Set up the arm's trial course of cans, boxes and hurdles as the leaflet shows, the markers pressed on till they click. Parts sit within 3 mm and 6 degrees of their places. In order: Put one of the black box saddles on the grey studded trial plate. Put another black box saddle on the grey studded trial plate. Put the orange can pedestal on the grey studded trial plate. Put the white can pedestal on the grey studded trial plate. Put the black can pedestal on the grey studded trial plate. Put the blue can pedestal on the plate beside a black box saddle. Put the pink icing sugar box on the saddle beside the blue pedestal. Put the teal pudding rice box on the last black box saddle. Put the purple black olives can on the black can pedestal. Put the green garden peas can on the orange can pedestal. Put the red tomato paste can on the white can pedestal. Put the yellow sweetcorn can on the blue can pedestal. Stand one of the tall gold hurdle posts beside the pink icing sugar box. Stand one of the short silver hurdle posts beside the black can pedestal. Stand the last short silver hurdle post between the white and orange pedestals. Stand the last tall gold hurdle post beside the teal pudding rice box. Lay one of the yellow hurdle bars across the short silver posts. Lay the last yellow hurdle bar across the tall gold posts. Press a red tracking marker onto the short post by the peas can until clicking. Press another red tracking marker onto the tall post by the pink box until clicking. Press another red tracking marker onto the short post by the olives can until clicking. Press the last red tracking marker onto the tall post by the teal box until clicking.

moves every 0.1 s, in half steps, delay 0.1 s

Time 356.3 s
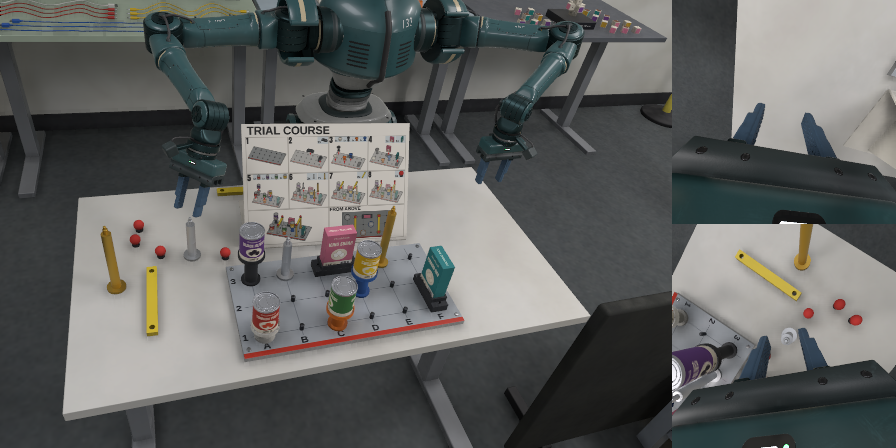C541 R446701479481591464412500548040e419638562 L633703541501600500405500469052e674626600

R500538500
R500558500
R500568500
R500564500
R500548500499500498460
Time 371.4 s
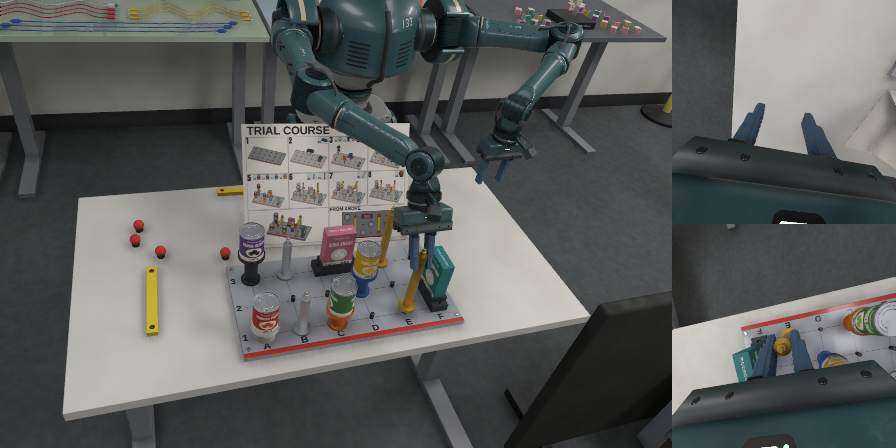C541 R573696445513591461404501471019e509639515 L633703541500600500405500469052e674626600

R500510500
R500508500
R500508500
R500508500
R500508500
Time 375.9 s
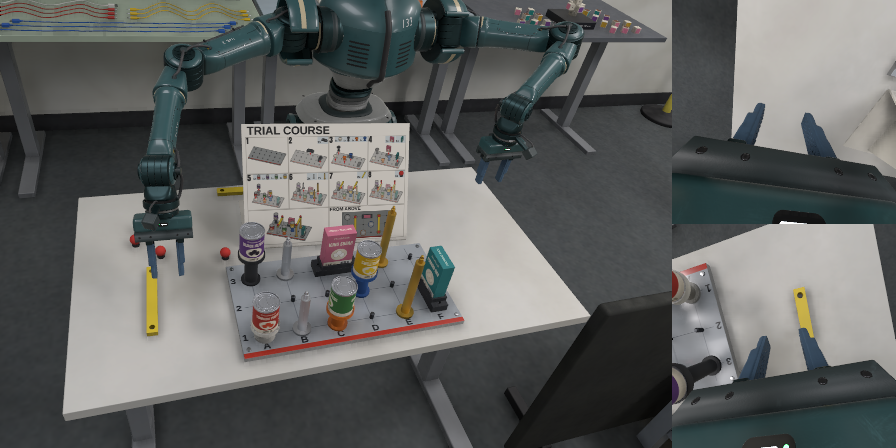C541 R441716443511591460403501475041e436645538 L633703541500600500405500469052e674626600

R459556500
R478544500
R491524499
hold
R500500500
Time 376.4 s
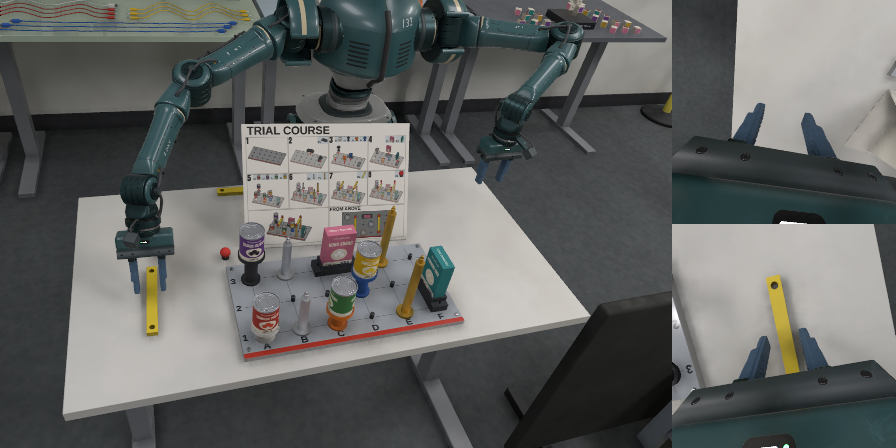C541 R433728443511591460403501475041e440652534 L633703541501600500405500469052e674626600

hold
R500502500
R502514499
R502526499
R500530500
R498528501500500500460
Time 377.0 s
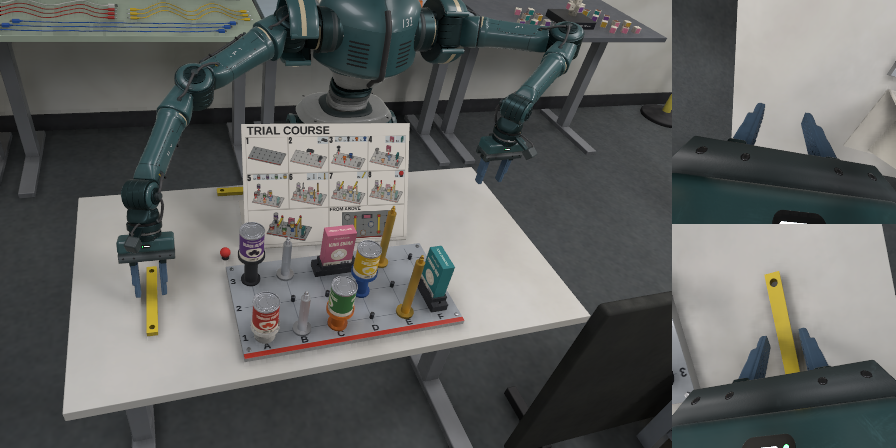C541 R433732443511591460403501476041e443655533 L633703541501600500405500469052e674626600

R500518500
R500508500
hold
hold
R502478499
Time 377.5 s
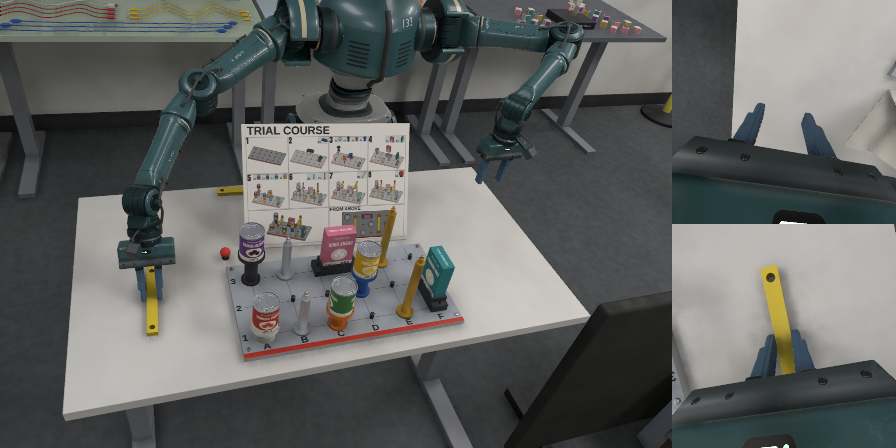C541 R433735443511591460403501475021e444657533 L633703541501600500405500469052e674626600

R504454500
R520434502
R543424504
R561420505500498500500
R571420505
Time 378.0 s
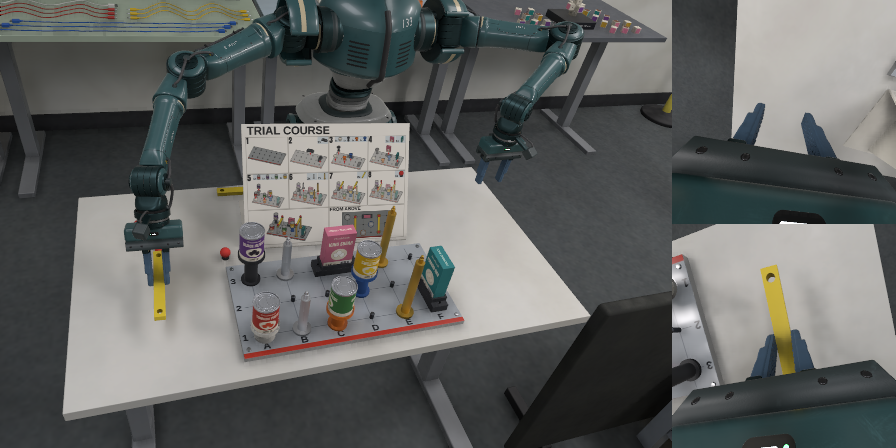C541 R442717443511591460403500475021e436646538 L633703541501600500405500469052e674626600

R576422506
R578422505e493466505
R578424505500498500500e500468496
R576424506
R578426505502498499500
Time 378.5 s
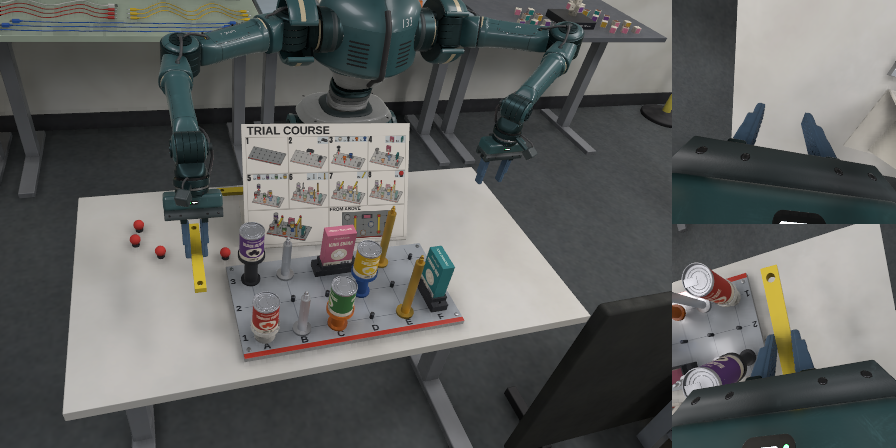C541 R460698445511591460403500474021e434639539 L633704541501600500405500469052e674626600

R582432505
R591456506500498500500
R598478507500498500500
R604492507
R605498509499498498500
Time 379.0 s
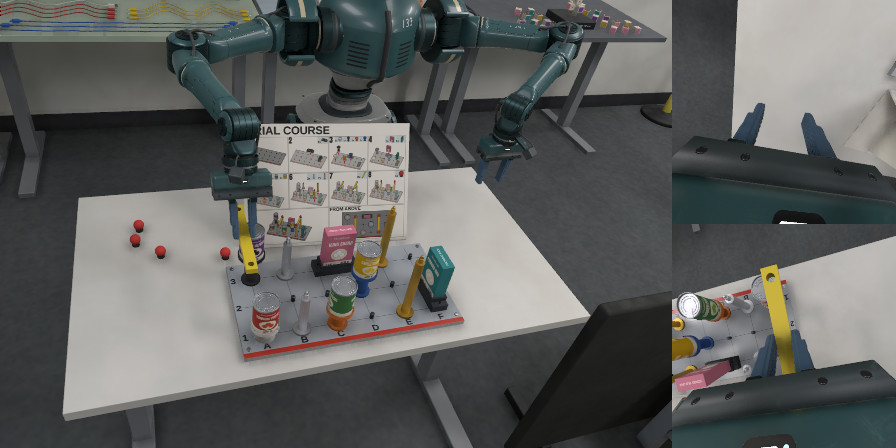C541 R487686447512591461404501473021e441634532 L633703541501600500405500469052e674626600

R599506509e541490468
R589514507500498500500e542494470 Le500496500
R564534504
R542556502
R520558502
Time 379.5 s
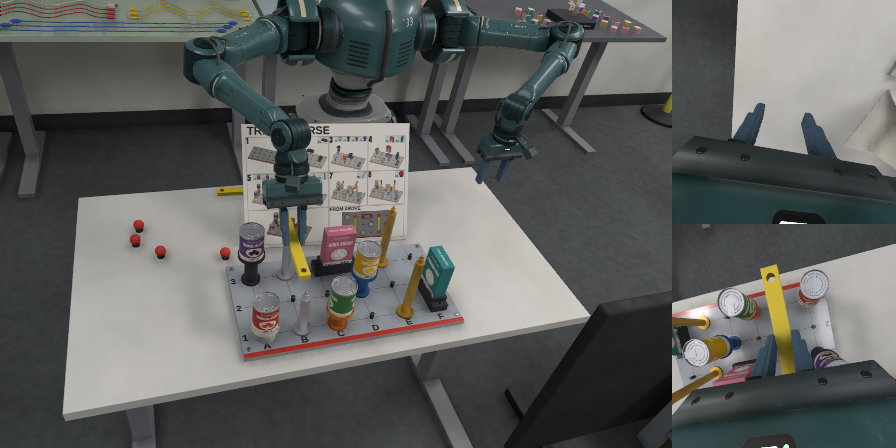C541 R507691448512591461404500472021e449634526 L633703541500600500405500469052e674626600

R507548501
R503526501500498500500
hold
R500500500
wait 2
R500504500
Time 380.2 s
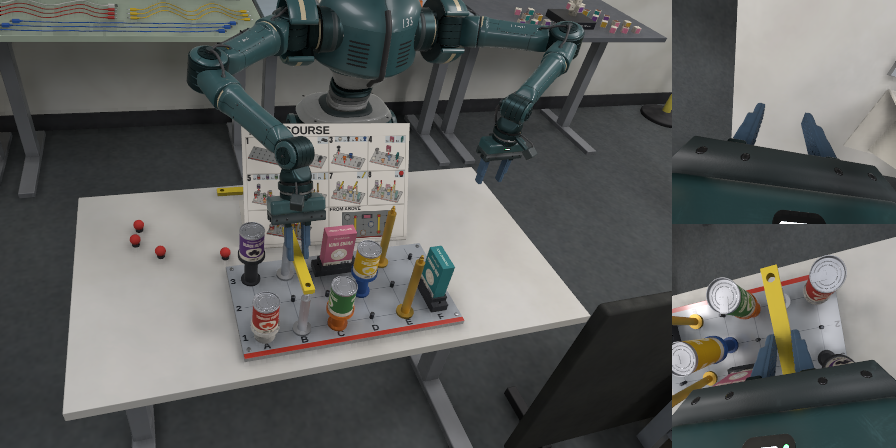C541 R509699448513591461404501471021e451638524 L633703541501600500405500469052e674626600

R500508500
R500510500
R500512500
R501512502
R500510500
